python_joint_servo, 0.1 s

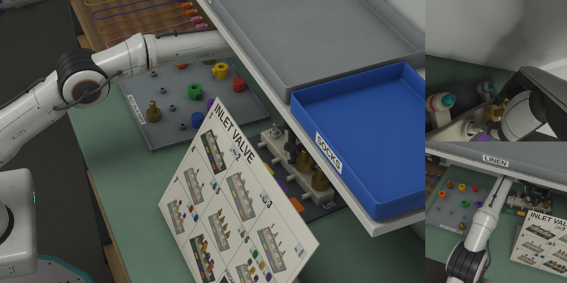R joints -5 53 41 -72 91 17, 823 -99 63, -26 -34 -90, 76 -65 3, 19, tips 19 38 177, 21 92 178, 10 64 89, -14 60 80, -31 60 72. Torso joints 320. Base. Camera 407 -1131 1130, 14 72 -68, 98 -22 -3
arm.servo_j([-0.085, 0.918, 0.719, -1.252, 1.590, 0.302])
arm.gripper.move(0.019)
arm.move_thumb(0.019, 0.038, 0.177)
arm.move_index(0.021, 0.092, 0.178)
arm.move_middle(0.010, 0.064, 0.089)
arm.move_ring(-0.014, 0.060, 0.080)
arm.move_little(-0.031, 0.060, 0.072)
torso.move(0.320)
base.move(0.000, 0.000, 0.000)

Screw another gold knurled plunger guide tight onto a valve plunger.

arm.servo_j([-0.084, 0.796, 0.935, -1.192, 1.362, 0.311])
arm.gripper.move(0.021)
arm.move_thumb(0.019, 0.036, 0.177)
arm.move_index(0.021, 0.094, 0.178)
arm.move_ring(-0.014, 0.059, 0.080)
arm.move_little(-0.030, 0.059, 0.072)
